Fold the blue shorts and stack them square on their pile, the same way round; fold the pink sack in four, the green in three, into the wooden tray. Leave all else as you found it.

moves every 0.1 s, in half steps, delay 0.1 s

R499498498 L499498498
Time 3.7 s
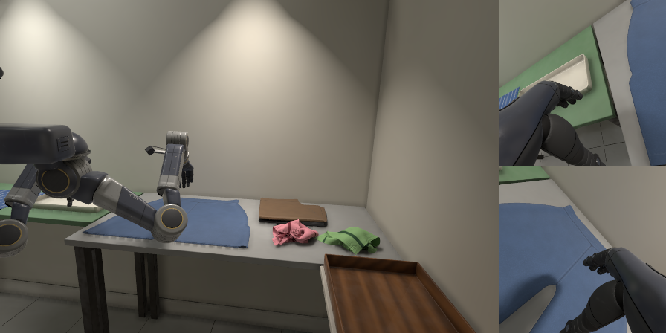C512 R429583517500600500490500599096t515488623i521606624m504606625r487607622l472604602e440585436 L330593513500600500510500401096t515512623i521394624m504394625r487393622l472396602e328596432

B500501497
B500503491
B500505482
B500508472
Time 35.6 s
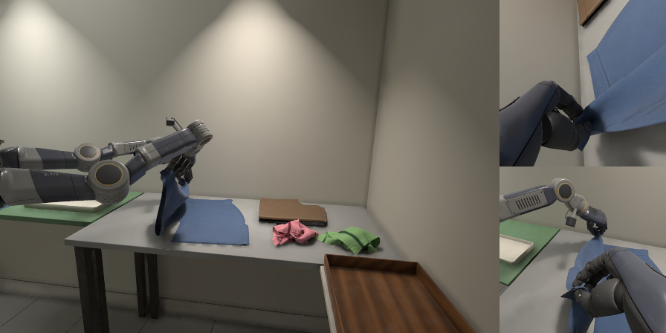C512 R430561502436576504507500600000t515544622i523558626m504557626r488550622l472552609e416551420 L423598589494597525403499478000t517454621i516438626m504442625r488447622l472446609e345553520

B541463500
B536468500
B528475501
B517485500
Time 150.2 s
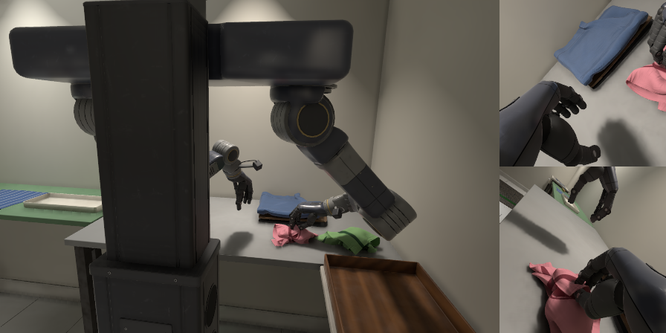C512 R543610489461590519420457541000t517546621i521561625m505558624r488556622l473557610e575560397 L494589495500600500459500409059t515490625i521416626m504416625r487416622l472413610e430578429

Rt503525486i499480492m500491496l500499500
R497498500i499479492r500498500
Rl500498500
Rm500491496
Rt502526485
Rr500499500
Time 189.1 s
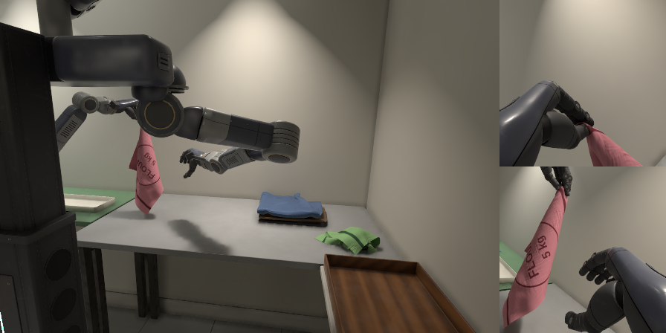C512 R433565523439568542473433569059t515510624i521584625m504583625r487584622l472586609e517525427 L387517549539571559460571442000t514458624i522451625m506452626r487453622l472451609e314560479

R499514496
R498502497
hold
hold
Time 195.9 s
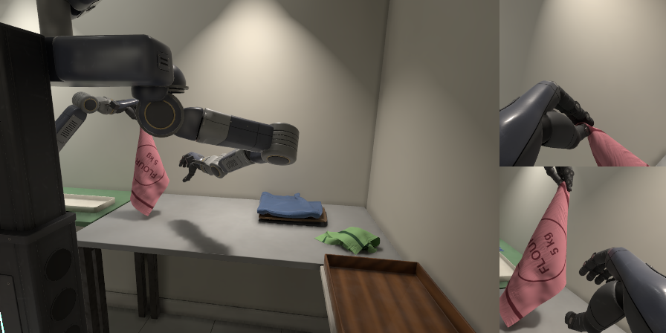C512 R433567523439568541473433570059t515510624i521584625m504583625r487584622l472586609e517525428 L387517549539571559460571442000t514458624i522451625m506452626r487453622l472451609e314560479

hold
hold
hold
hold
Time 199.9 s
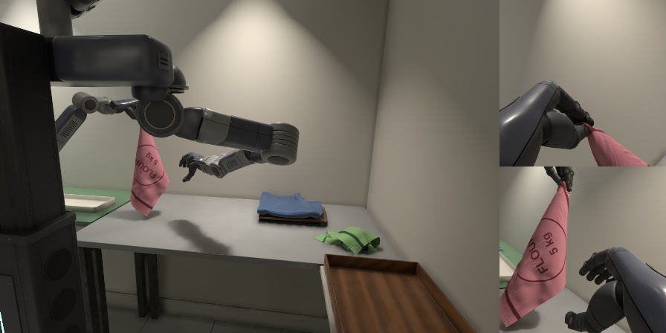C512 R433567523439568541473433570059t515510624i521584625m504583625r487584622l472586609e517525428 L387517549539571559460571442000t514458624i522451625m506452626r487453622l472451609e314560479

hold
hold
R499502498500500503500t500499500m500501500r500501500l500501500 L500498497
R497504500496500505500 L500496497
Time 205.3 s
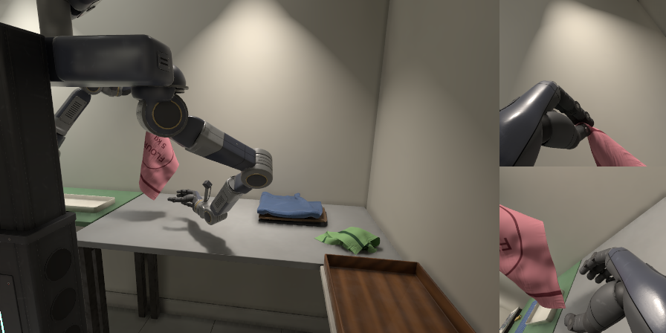C512 R423593526402500519519500598063t515508624i521586625m504586625r487587621l473589609e503546445 L399498547556567549450574456000t514458624i522451625m506452626r487453622l472451609e314546492

R478500504l500499500
R471500504500496500500r500498500l500499500
R463500507500496500500t500501500i500499500m500499500
R457502509500496500500t500502500i500498500m500498500r500498500l500498500
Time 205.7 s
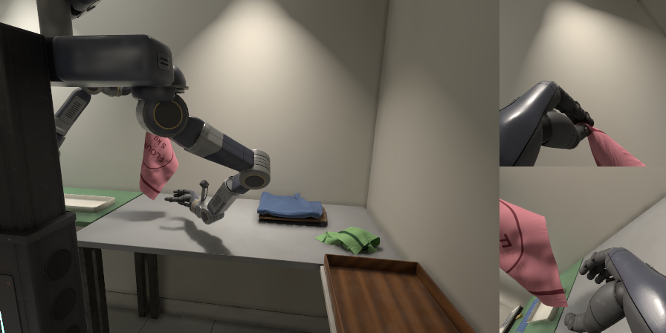C512 R418594527401500517517500599062t515508624i521585625m504586625r487585621l473587609e500547448 L399498547556567549450574456000t514458624i522451625m506452626r487453622l472451609e314546492

R456504507500496500500t500505500i500497500m500499500e477510529
R457502509500496500500t500502500m500497500r500498500l500498500
R455500510500496500500t500505500i500497500m500498500
R457502509500496500500t500501500i500499500m500498500
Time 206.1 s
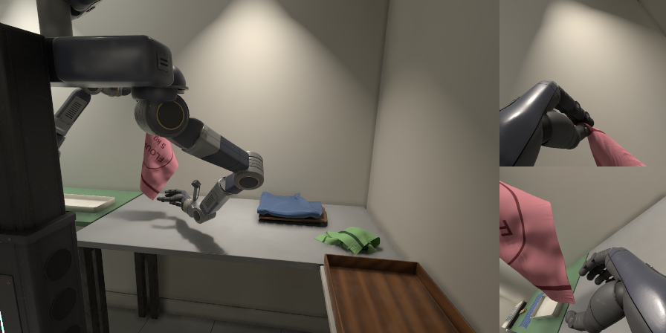C512 R408594529401500513513500599056t515512624i521582625m504583625r487583621l473585609e495550454 L399499547556567549450574456000t514458624i522451625m506452626r487453622l472451609e314546492

R463502507500496500500
R469500505500496500500r500499500l500499500
R478500504
R484500502
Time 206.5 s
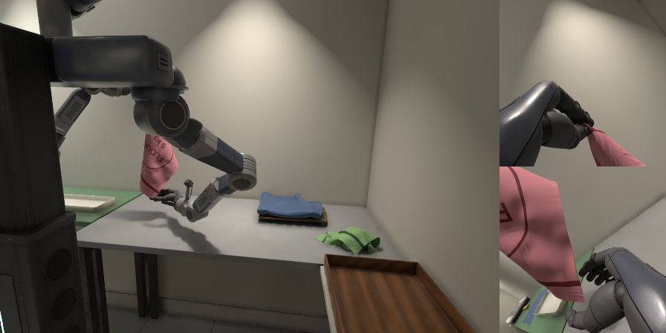C512 R400595531401500510510500599054t515513624i521582625m504582625r487582622l473584609e491551457 L399498547556567549450574456000t514458624i522451625m506452626r487453622l472451609e314546492

R490498500
hold
hold
hold
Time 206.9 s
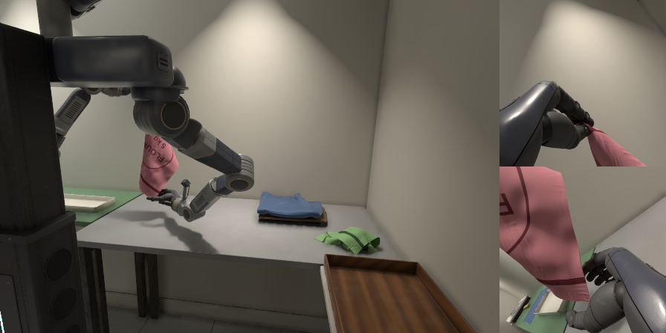C512 R399595531401500511511500599054t515513624i521582625m504582625r487582622l473584609e490552457 L399499547556567549450574456000t514458624i522451625m506452626r487453622l472451609e314546492

hold
R500500497
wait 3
Rt500505500i500495500m500495500r500495500l500495500
hold
Ri500495500m500496500r500495500l500495500
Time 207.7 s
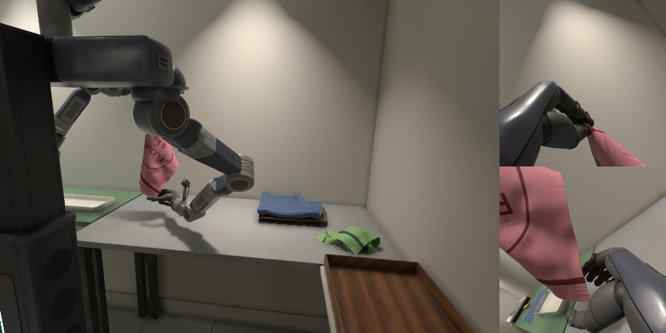C512 R399595531401500511511500599047t515516624i521578625m504578625r487578622l473579609e490552457 L399499547556567549450574456000t514458624i522451625m506452626r487453622l472451609e314546492

Rt500504500i500495500m500496500r500495500l500495500
Ri500495500m500496500r500495500l500495500
Rt500504500i500496500m500496500r500495500l500495500
Rt500504500i500496500m500496500r500495500l500495500
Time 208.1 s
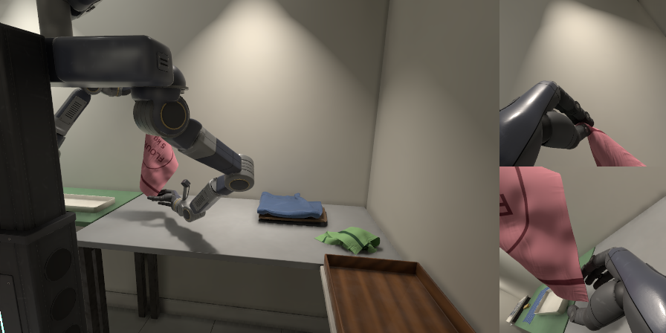C512 R399595531401500511511500599038t515520624i521572625m504574625r487572622l473573609e490552457 L399499547556567549450574456000t514458624i522451625m506452626r487453622l472451609e314546492

Rt500504500i500496500m500496500r500495500l500495500
Rt500504500i500496500m500496500r500495500l500495500
Rt500504500i500496500m500496500r500495500l500495500
Rt500504500i500496500m500496500r500495500l500495500
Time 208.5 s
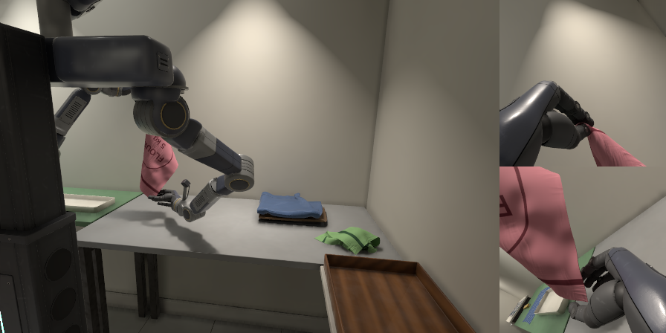C512 R399595531401500511511500599027t515525624i521566625m504568625r487565622l473566609e490552457 L399498547556567549450574456000t514458624i522451625m506452626r487453622l472451609e314546492

Rt500504500i500496500m500496500r500495500l500495500
Rt500504500i500496500m500496500r500495500l500495500
Rt500505500i500496500m500496500r500495500l500495500
Rt500505500i500495500m500496500r500495500l500495500
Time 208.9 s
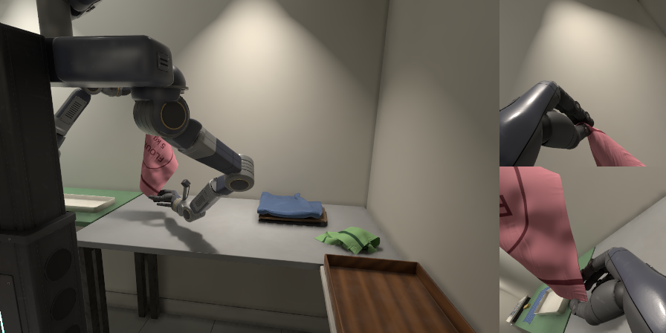C512 R399595531401500511511500599018t515530624i521562625m504564625r487559622l472561609e490552457 L399499547556567549450574456000t514458624i522451625m506452626r487453622l472451609e314546492

Rt500505500i500495500m500496500r500495500l500495500
Rt500505500i500495500m500496500r500495500l500495500
Rt500505500i500495500m500496500r500495500l500496500
Rt500505500i500495500m500496500r500496500
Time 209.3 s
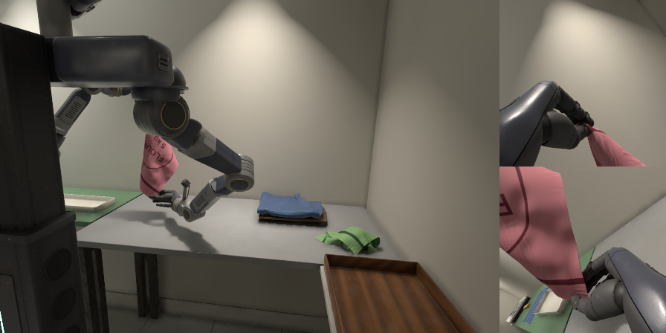C512 R399595531401500511511500599006t516536624i521556625m504558625r487553622l472554609e490552457 L399498547556567549450574456000t514458624i522451625m506452626r487453622l472451609e314546492

Rt499505500i500495500m500496500
Rt499505500i500495500m500496501r500497500l500497500
Rt500506500i500494499m500496500r500496500l500495500
Rt500507499i500494498m500495500
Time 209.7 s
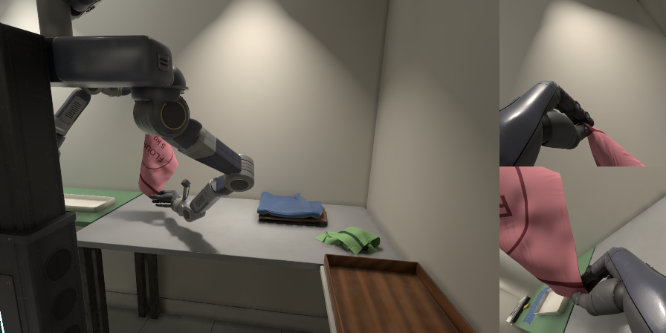C512 R399595531401500511511500599000t515540625i521552626m504553626r487549622l472551610e490552457 L399498547556567549450574456000t514458624i522451625m506452626r487453622l472451609e314546492

Rt500507499m500494500
Rt500503499i499496499m500495500
Rt501511496i499493497m501498498
Rt503526489i498485494m501495496
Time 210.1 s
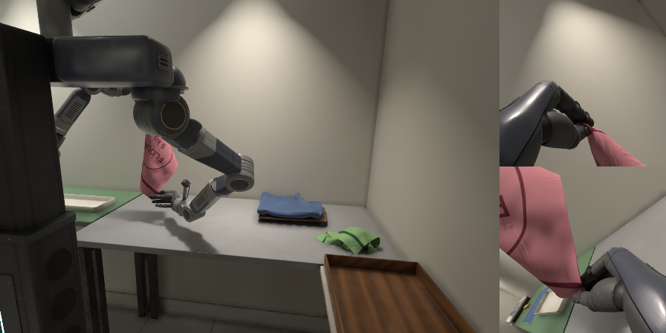C512 R399595531401500511511500599000t514540626i522551626m504550626r487547622l472548609e490552457 L399499547556567549450574456000t514458624i522451625m506452626r487453622l472451609e314546492

Rt505539480i497479490m501491494
Rt506541478i496477489m501489494
hold
hold
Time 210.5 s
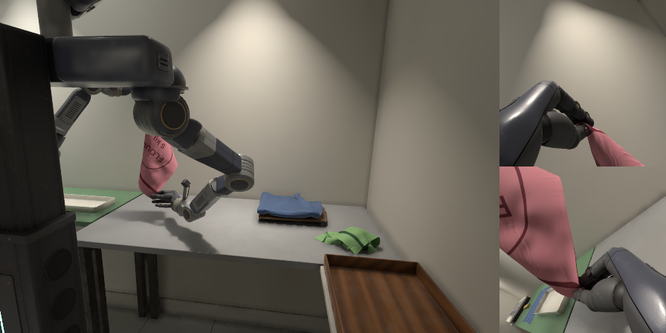C512 R399595531401500511511500599000t515544625i522551626m506550625r487547622l472548609e490552457 L399499547556567549450574456000t514458624i522451625m506452626r487453622l472451609e314546492

hold
Rt505538479
hold
hold
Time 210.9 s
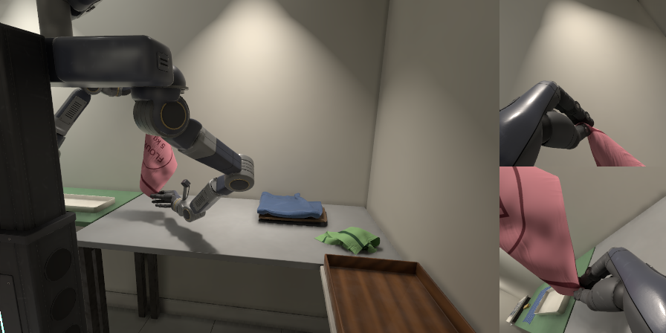C512 R399595531401500511511500599000t515544625i522552626m506551626r487547622l472548609e490552457 L399498547556567549450574456000t514458624i522451625m506452626r487453622l472451609e314546492

hold
hold
hold
hold
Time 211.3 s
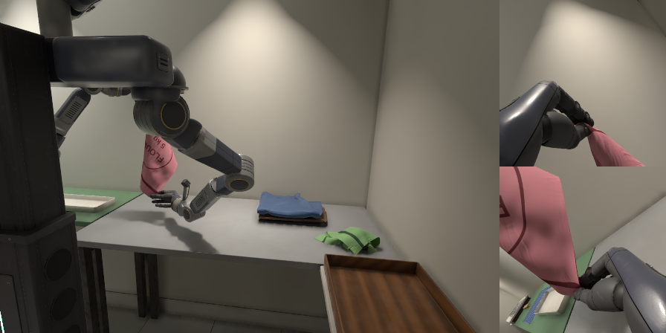C512 R399595531401500511511500599000t515544625i522552626m506551626r487547622l472548609e490552457 L399498547556567549450574456000t514458624i522451625m506452626r487453622l472451609e314546492

hold
hold
hold
hold
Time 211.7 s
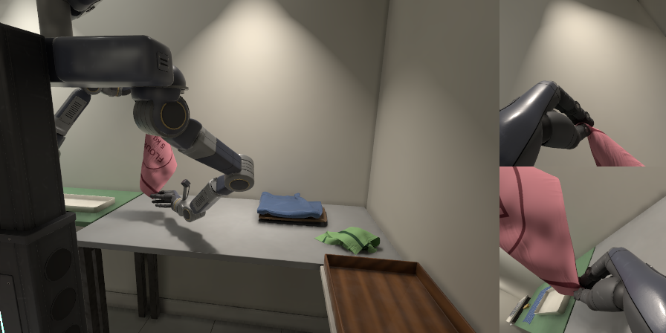C512 R399595531401500511511500599000t515544625i522552626m506551626r487547622l472548609e490552457 L399498547556567549450574456000t514458624i522451625m506452626r487453622l472451609e314546492

hold
hold
hold
hold
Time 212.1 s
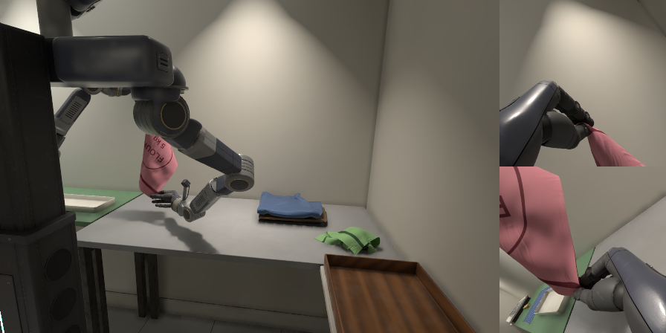C512 R399595531401500511511500599000t515544625i522552626m506551626r487547622l472548609e490552457 L399499547556567549450574456000t514458624i522451625m506452626r487453622l472451609e314546492

hold
hold
hold
hold
